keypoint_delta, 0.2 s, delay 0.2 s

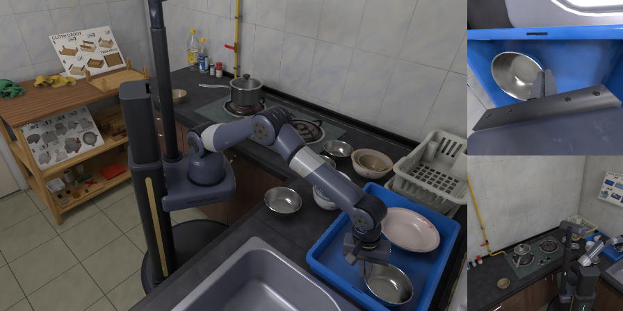R 387 762 496, 21 97 -10, -86 23 45, 4. Base. Camera 818, 1 59 81, 100 -2 0

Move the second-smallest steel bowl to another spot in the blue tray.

R499501500511497494491503506 B500500500
